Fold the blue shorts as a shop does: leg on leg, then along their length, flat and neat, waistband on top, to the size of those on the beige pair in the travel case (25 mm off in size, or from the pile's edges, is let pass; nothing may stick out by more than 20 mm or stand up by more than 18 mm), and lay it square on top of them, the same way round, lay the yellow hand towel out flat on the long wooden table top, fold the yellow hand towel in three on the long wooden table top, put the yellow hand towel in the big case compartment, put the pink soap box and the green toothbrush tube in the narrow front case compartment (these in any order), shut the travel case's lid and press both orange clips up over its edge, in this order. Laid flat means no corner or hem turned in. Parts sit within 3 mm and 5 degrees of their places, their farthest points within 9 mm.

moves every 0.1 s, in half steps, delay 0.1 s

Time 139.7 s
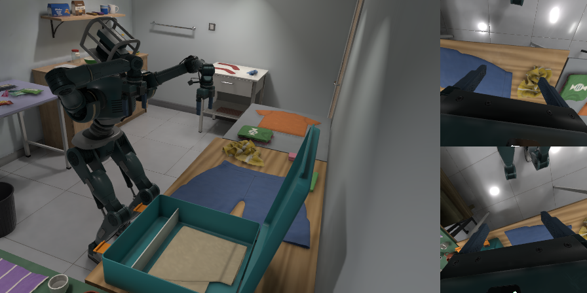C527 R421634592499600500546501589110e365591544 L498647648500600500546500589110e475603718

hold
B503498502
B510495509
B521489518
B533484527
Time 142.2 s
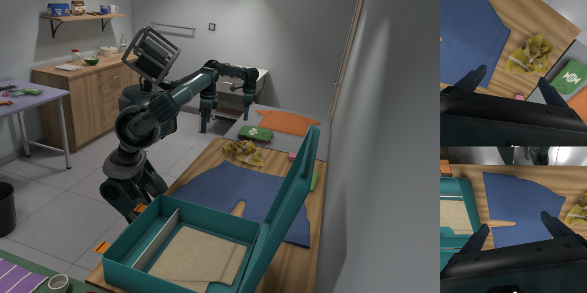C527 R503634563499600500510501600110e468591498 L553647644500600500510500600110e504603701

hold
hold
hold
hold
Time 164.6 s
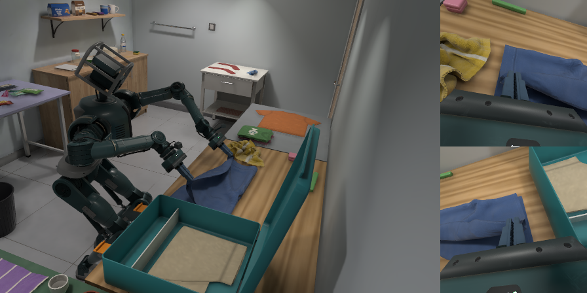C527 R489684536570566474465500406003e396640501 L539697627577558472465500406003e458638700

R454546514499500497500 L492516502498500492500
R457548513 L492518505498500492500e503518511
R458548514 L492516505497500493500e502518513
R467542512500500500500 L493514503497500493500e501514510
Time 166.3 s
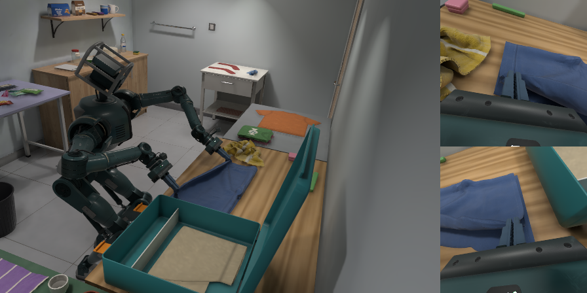C527 R476699541572565473465500406003e390651497 L537702627581550470465500406003e458645704

R493518500 L496512502
R492522502 L493514503
R490524501 L493516503
R490526501 L493518503
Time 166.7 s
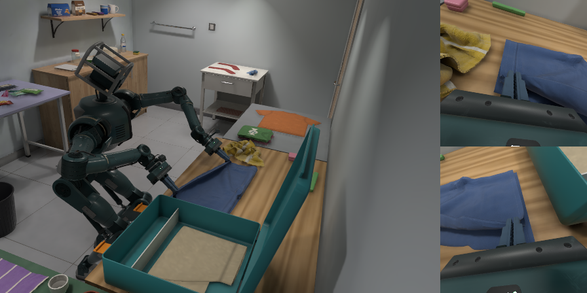C527 R475701541572565473465500406003e390652497 L536704628581550470465500406003e459646705

R490526501 L493518503
R490524501 L493516503e500506504
R491520499 L493514503e501502498
R493514500e497514498 L496510502
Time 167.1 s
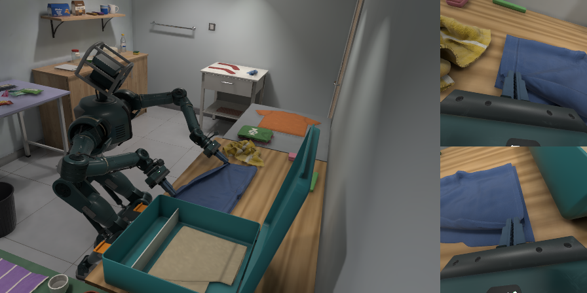C527 R472707541572564473465500406003e390654497 L535707628581550470465500406003e459649706

R497508501
hold
hold
hold
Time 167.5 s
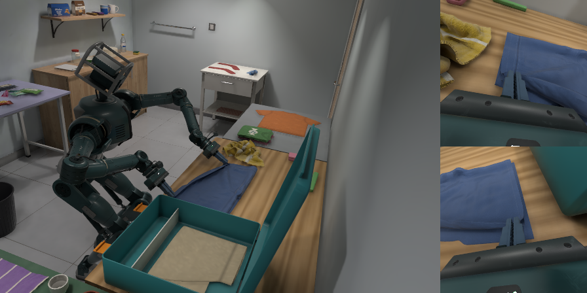C527 R472709541572565473465500406003e390655497 L534709629581550470465500406003e459649705

hold
R500500500500500500527 L500502500500500500527
hold
hold
L500498500
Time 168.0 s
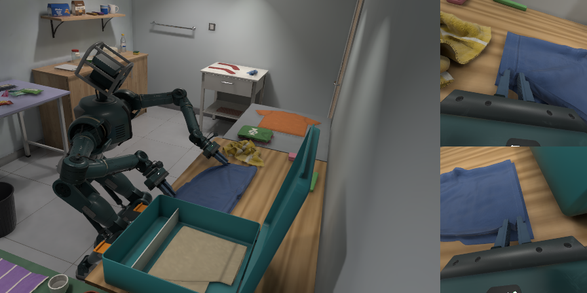C527 R472709541572565473465500406020e390655497 L534709629581550470465500406021e459649706

hold
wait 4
R497500501 L497500501
R497500501499500502508 L495500501500500500508
R486500503502500508500 L487498506
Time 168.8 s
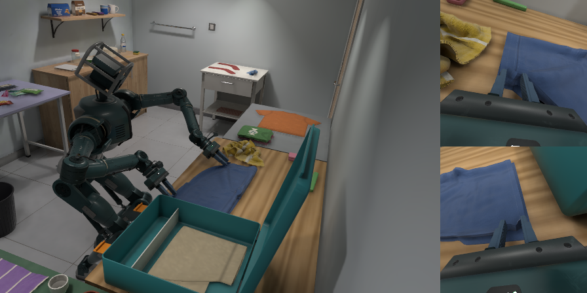C527 R471709541572565473465500406030e389655497 L534709629581550470465500406030e459649706

R475498506505500515509 L476496513500500500512
R464494509507500519500 L466494517
R460492511508500521500 L462492519
R462488512508500521500 L464492518501500505500
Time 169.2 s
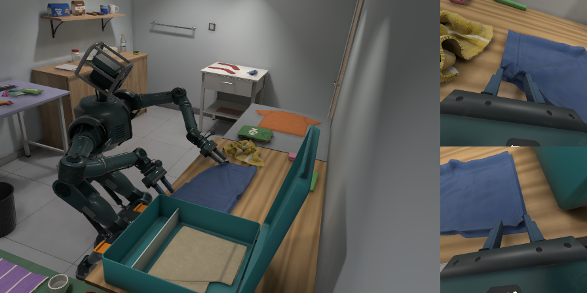C527 R467708542566571475465500406045e387655496 L529708631581550470465500406044e458648710

R466486510508500521500 L466490517504500512500e488464512
R471482508510500522500 L469486516507500519500
R473478509509500524500 L470480515506500520500
R475474510509500524500 L472476516506500520500
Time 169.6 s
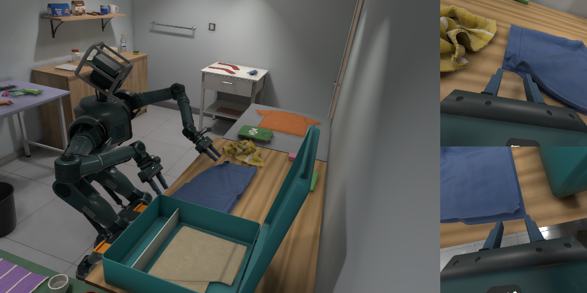C527 R460705545554582480465500406045e385654496 L522706635577556471465500406044e455642713

R475470510509500524500 L475472515507500519500
R479470508508500521500 L479474511508500517500
R484474507506500518500 L485478509506500513500
R491486504 L492486505504500509500
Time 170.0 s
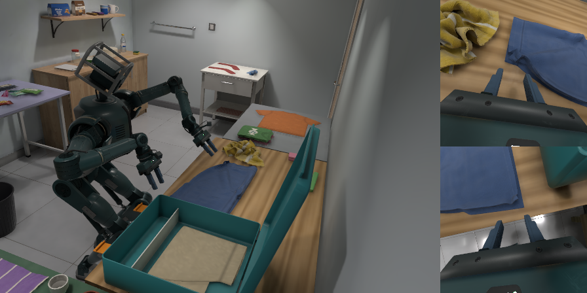C527 R455699547539591486465500406045e385651497 L517700638569568474465500406044e451633715

R496494502
L500498500
R500500500502500501500
hold
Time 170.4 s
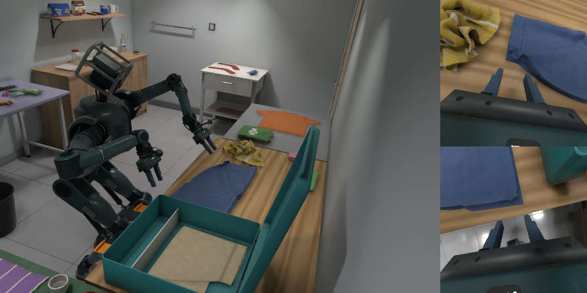C527 R453697547536592487465500406045e386650497 L515699638566571475465500406044e450630714

hold
hold
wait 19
R503500499500500500496 L501500498500500500497
R511502497499496502500 L508502495502504504500
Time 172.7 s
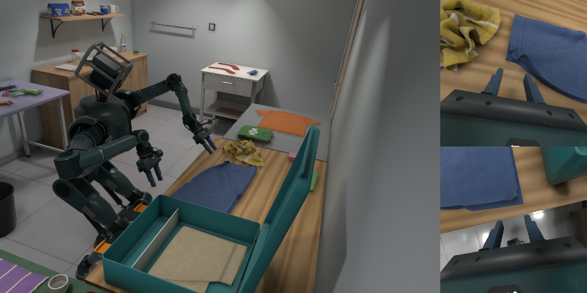C527 R453697547535593487465500406045e386650497 L515699638566571475465500406044e450630715

R520504494501492503492 L515502491505508508493
R531508491500488504500 L528502484507512511500
R540508489501484505493e516490505 L536500480508516514493
R545510488500480507500e520488505 L540500477509518515500
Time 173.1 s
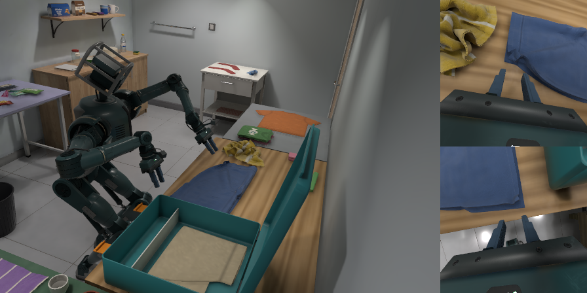C527 R457698546534593489470500405035e388650497 L519699636561575474460501408034e451630711

R546508486501480505493e518492504 L538500476509520515493
R545510488501480505500e524494507 L538502476509520515500
R545510488501480505493 L539502479509520515493
R545508488500480507500 L539502479511520516500
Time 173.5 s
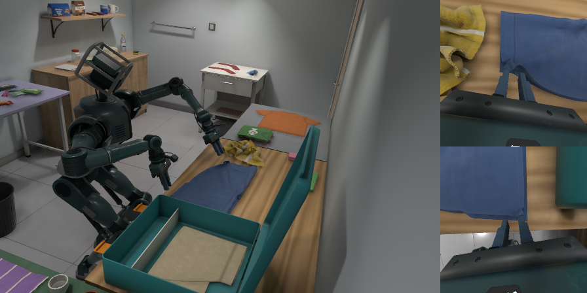C527 R467700543531595495484500401021e392648498 L526699631548583472448502415020e455634704

R543508487501482505496 L537500478509518515497
R537506490500486504500 L530502481509514512500
R526506492501490503500 L522500487506510509500
R514502497 L512500496502506504500
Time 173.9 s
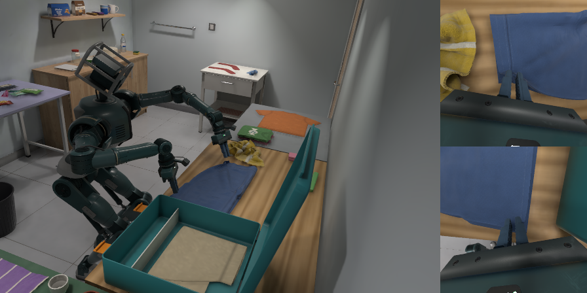C527 R475702541527596499497500400009e398647500 L533699627535590472437500422010e460642693

R503500499500498500500 L505500499
hold
R500500500 L500498500
hold
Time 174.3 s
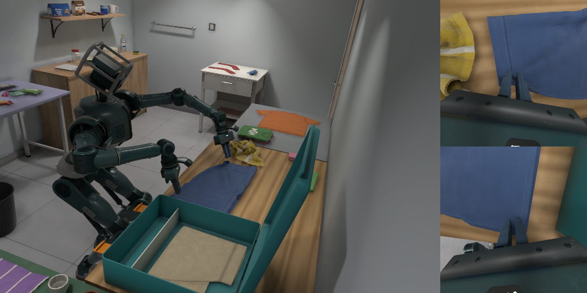C527 R477702540526597500499500400009e399647501 L535699626532591472435500424010e460644690

hold
R501500503 L498500503 B501500499
R500500504 L498500508 B502500498
R500500507500498500500 L497500512 B503500496
R501500510 L495500516500498500500 B503499494
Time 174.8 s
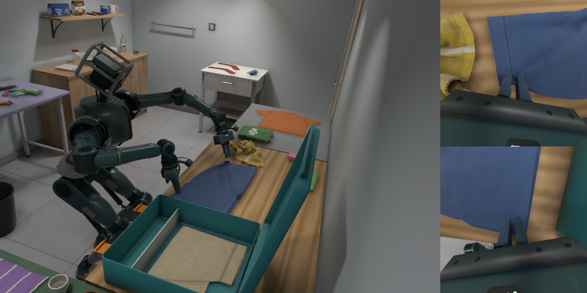C527 R477702540526597499499500400009e399647501 L535699626532590472435500424010e461643690

R501500514500496500500 L491500518500496500500 B504499493
R501500517500496500500 L489500522502496501500 B505499491
R502500520502496501500 L489500529500496500500 B506499490
R503500523502496501500 L487500532500496500500 B506499488
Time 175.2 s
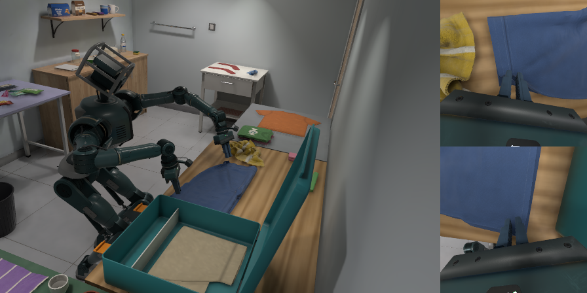C527 R477702540526597499499500400009e400647500 L535699626532591473435500424010e463642692

R502500524500494500500 L485500536500494500500 B507499487
R502500527498494499500 L484500537500494500500 B508499485
R504500528500494500500 L484500542500494500500 B509499484
R504500533500492500500e518490509 L482500545500492500500 B510499482
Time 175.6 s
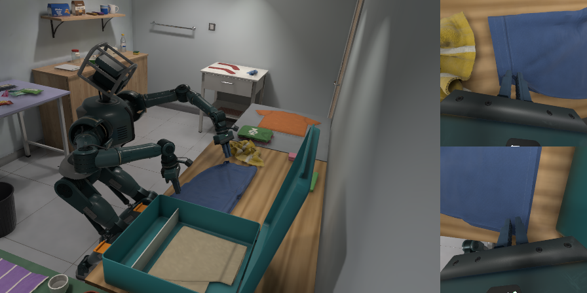C527 R477702540526597500499500400009e400646499 L535699627533590473435500424010e466639696

R502500534500492500500e518488509 L478500548499492502500 B510498481
R503500537500492500500e520490510 L478500552499492502500 B511498480
R503500537500492500500e520492510 L477502554502492501500 B511498480
R504500540500490500500e522492511 L477500556502492501500 B512499479
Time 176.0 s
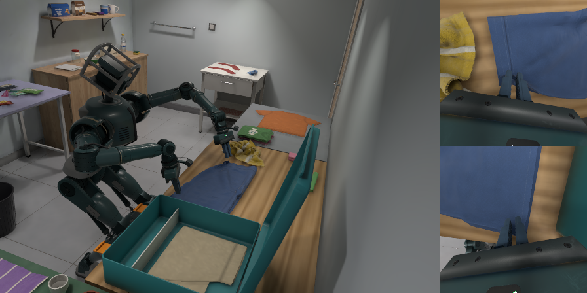C527 R477702540526597500499500400009e401644498 L535699626533590472435500424010e471636700

R503498542500490500500 L476500558500492500500 B512498478
R502500543500490500500 L474500562500490500500 B513498476
R503500544500490500500 L473500563500490500500 B513498476
R503500544500490500500 L473498563500490500500 B514498475
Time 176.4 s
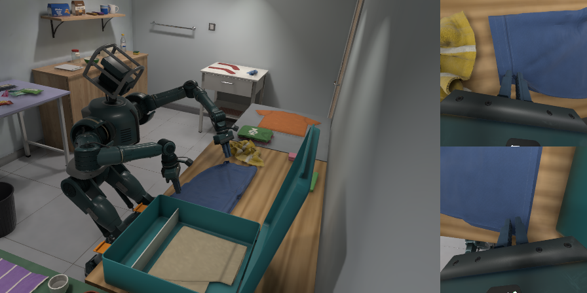C527 R477702541526597499500499400009e403642497 L535699627533590473435500424010e476635703

R504500547502490501500 L472500565501490503500 B514498475
R502502546502490501500 L473500563502490501500e469494554 B514498475
R504500547500490500500 L472500565500490500500e467496557 B514498475
R504498547500490500500 L471500567500490500500 B514498474
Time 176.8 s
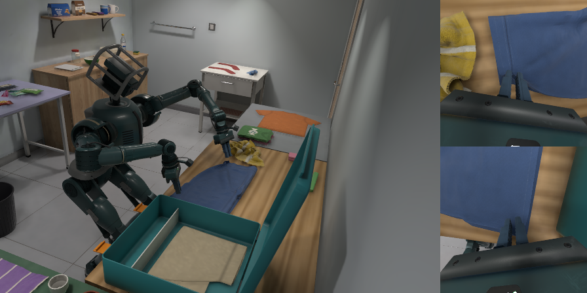C527 R477703541525597500500500400009e404641495 L535699627533591473435500424010e482634706

R504500547500490500500 L471500567500490500500 B514497474
R502502546500490500500 L472502565502490501500 B514497475
R502500546501490498500 L472500565502490501500 B514498475
R503500544500490500500e524486515 L472500565502490501500 B513498475
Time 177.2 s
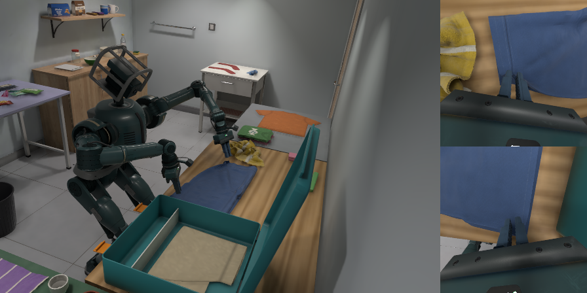C527 R477702541526597500500500400009e406640494 L535699627533590472435500424010e486635709

R503500544500490500500 L473500563499490502500 B513498475
R503500544500490500500 L475500560500490500500 B513498476
R503500542500490500500 L475500560500490500500 B513498477
R503500542500490500500 L476500558500490500500e460532550 B513498478
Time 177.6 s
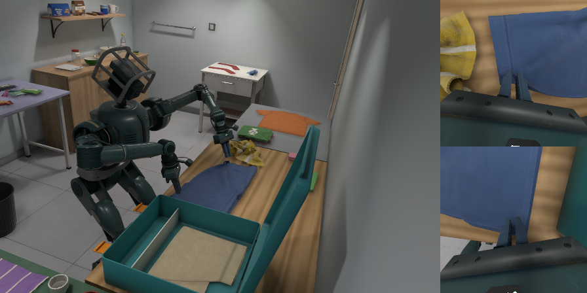C527 R477702541526597500500500400009e407637493 L535699627532591473435500424010e490641712

R502498539500492500500 L477500556500492500500 B512498478
R503500537500492500500 L479500553502492501500 B511498479
R503500537500492500500 L479500550502492501500 B511498480
R502500534500492500500 L480498549500492500500 B511499481
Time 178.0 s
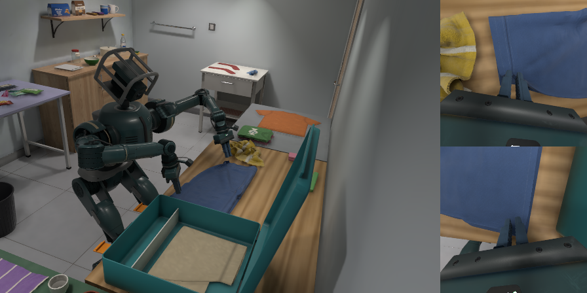C527 R477702541526597499500500400009e408637491 L535699627532591473435500424010e492650713

R504500533500492500500 L482500545500492500500 B510499482
R503500530500494500500 L484500542500494500500 B509499484
R502500527500494500500 L484500537500494500500 B508499485
R502502524502494501500 L486500534500494500500 B507499487
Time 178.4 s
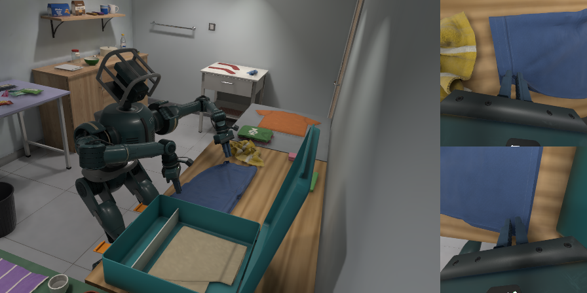C527 R478702541526597499500499400009e410636490 L535699627532591472436500424010e494660713

R501500522 L487500532 B506499488
R500500519501496498500 L489500529502496501500 B506499490
R501500517 L491500523502496501500 B505499491
R502500513500496500500 L494500517500496500500 B504499492
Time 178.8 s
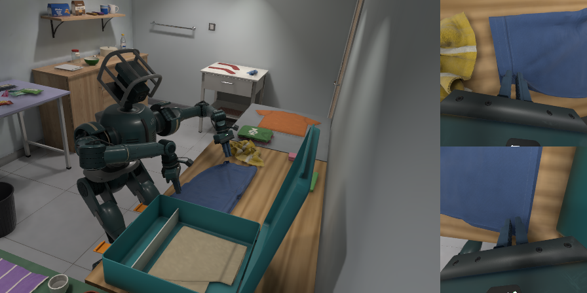C527 R477702541526597500500500400009e410636490 L535699627532591472435500424010e494668711

R501500510 L493500515 B503500494
R500500507 L495500511500498500500 B502500496
L499502506
L499500502
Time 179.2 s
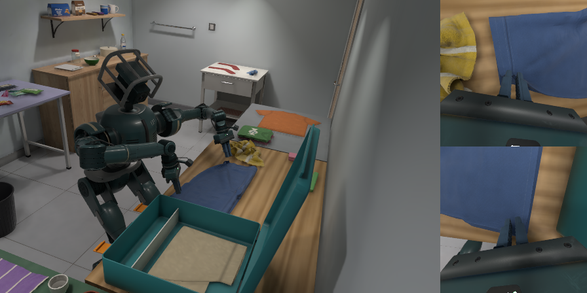C527 R478702541526597500500500400009e411636489 L535699627532591472435500424010e494672710

R500500500
hold
hold
R500502500 L508502495503504502500
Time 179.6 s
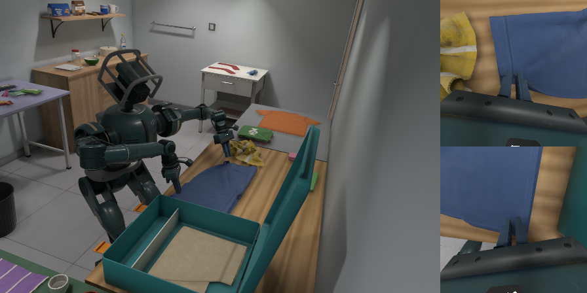C527 R478702541526597500499500400009e411635489 L535699627532591473435500424010e494672710

R501506498 L516506486507510507500
R500510496 L522512479510516511500
R500514496 L525516478513518513500
R499516497 L520518482513518513500
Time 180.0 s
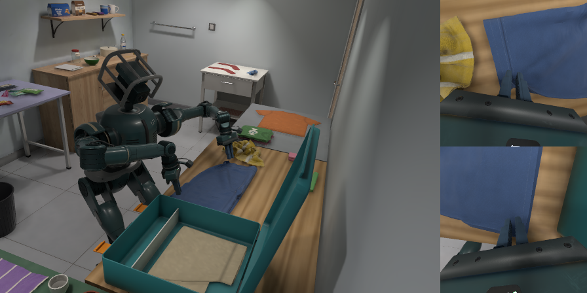C527 R478704540526597500499500400009e411636489 L538701624525594475429500429010e498666708

R501518498 L516522486512518512500
R501522498 L511530490
R500528500 L507536493503504502500
R500526500 L504534498
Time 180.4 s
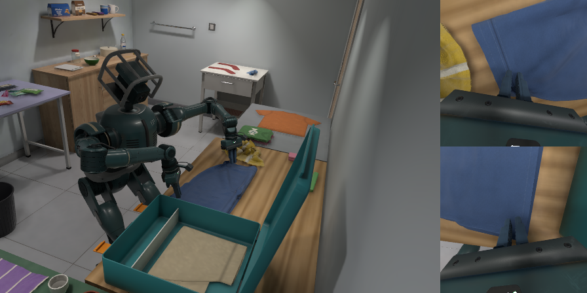C527 R478708540526597500499500400009e411638489 L541706621517597480423500436010e504657702

R500520500 L503528499
R497514498 L501518503
R494510499 L496510507
R489506498 L490504513
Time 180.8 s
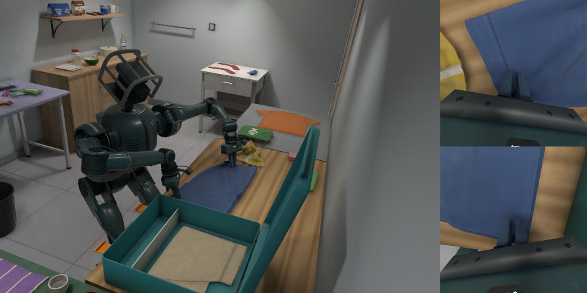C527 R477712540526597500499500400009e412640488 L542711621517597480423500436010e505657702

R485504498 L487502518
R483502497 L485502521
R483502497 L485502521
R485502498 L486502519e481516516
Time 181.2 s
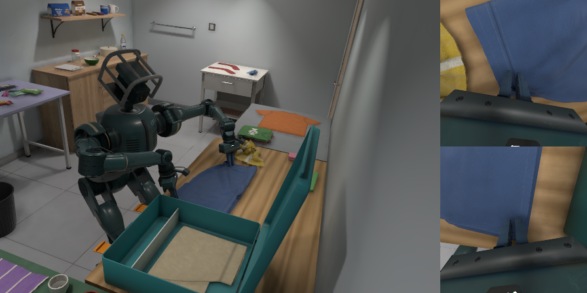C527 R474713539526597500499500400009e410641487 L539712625517597480423500437010e502661705

R487502499 L490500517e483512516
R488502500 L488502516e483508516
R488502500 L487502518
R487500499 L487500518
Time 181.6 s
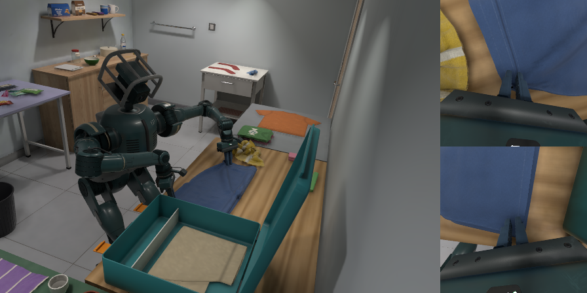C527 R471713539526597500499500400009e408641486 L536712629517597480423500437010e498664708

R487500499 L488500516
R488502500 L488502516
R488502500 L488502516
R491500499 L490502513
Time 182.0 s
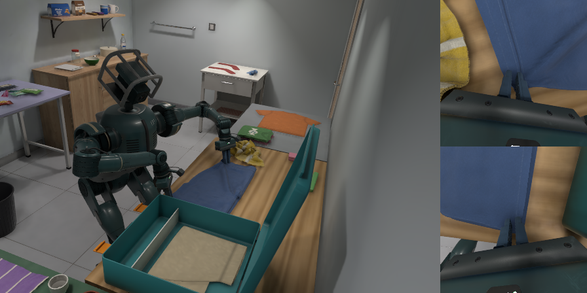C527 R469714539526597500499500400009e406641486 L534713632517597480423500436010e494667711

R494500499 L492500509
R497500501
hold
hold
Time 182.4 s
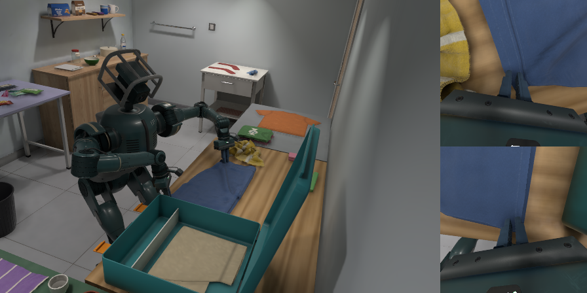C527 R468713539526597500499500400009e405641485 L532713634517597480423500437010e491669712

hold
R500502500 L500502500
R500506500 L500504500
R500506500 L500506500
R500506500 L500506500
R500506500 L500506500
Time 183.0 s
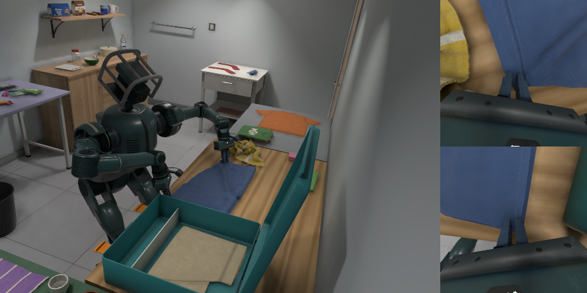C527 R468714539526597500499500400009e405642485 L532713634516597480423500437010e491669712

R500506500 L500506500
R500506500
R500506500 L500506500
hold
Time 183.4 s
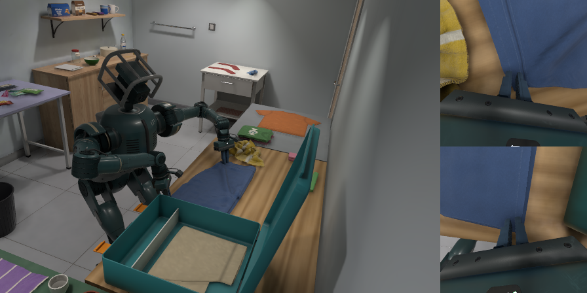C527 R468715539526597500499500400009e405642485 L532714634517597480423500437010e491669712

hold
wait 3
R500494500 L500492500
R500480500500502500504 L500480500
R499466502501504503500 L498464499500496500500
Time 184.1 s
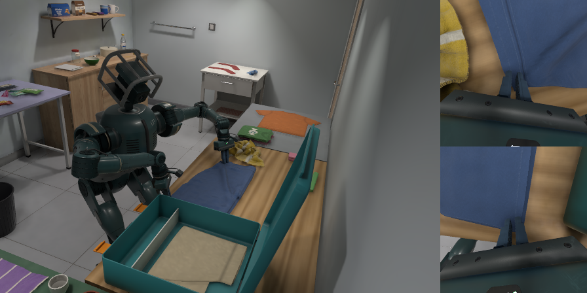C527 R468715539526597500499500400009e405642485 L532714634516597480423500436010e491669712

R499458502501508505511 L498456496499494502500
R501460503503514511500 L495454490498490499500
R502464504504522516510 L492456483500484500500
R504470509503524518500 L484460476500480500500
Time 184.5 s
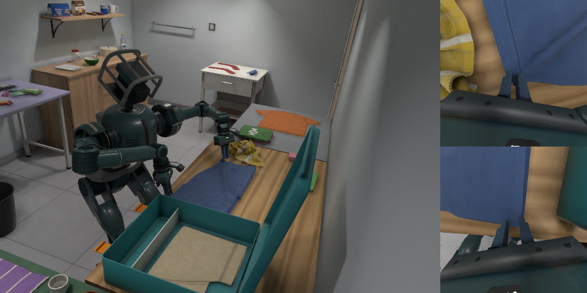C527 R468706539520598499491501400027e405638486 L531704633518597481427500432010e493667711

R509472512503526518510 L479464469500480500500
R510476518505526519500 L475468461500482500500
R514480520505524519506 L472472455499482502500
R513486517502518515500 L474478458499486502500
